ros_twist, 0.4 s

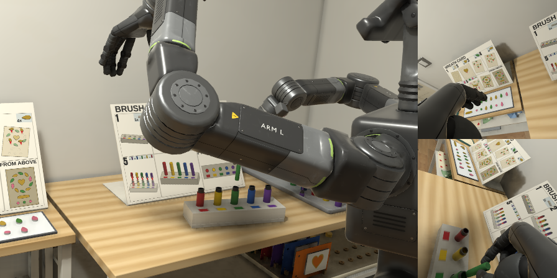R 460 -85 170, 4 2 -100, 87 49 4, 1, tips 15 35 124, 16 56 125, 7 45 63, -10 42 56, -22 42 51. L 499 282 417, 0 0 -100, -100 0 0, 96, tips 15 12 123, 21 -106 124, 4 -106 125, -13 -107 122, -28 -104 102. Base. Camera -176 999 543, 55 -80 -25, -81 -58 8

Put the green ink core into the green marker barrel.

right_twist: {linear: {x: 0.002, y: 0.001, z: -0.010}, angular: {x: 0.00, y: 0.00, z: 0.00}}
right_gripper: {position: 0.000}
right_thumb: {thumb_x: 0.000, thumb_y: 0.000, thumb_z: 0.000}
right_index: {index_x: 0.000, index_y: 0.000, index_z: 0.000}
right_middle: {middle_x: 0.000, middle_y: 0.000, middle_z: 0.000}
right_ring: {ring_x: 0.000, ring_y: 0.000, ring_z: 0.000}
right_little: {little_x: 0.000, little_y: 0.000, little_z: 0.000}
left_twist: {linear: {x: 0.000, y: 0.000, z: 0.000}, angular: {x: 0.00, y: 0.00, z: 0.00}}
left_gripper: {position: 0.096}
left_thumb: {thumb_x: 0.000, thumb_y: 0.000, thumb_z: 0.000}
left_index: {index_x: 0.000, index_y: 0.000, index_z: 0.000}
left_middle: {middle_x: 0.000, middle_y: 0.000, middle_z: 0.000}
left_ring: {ring_x: 0.000, ring_y: 0.000, ring_z: 0.000}
left_little: {little_x: 0.000, little_y: 0.000, little_z: 0.000}
cmd_vel: {linear: {x: 0.000, y: 0.000}, angular: {z: 0.000}}
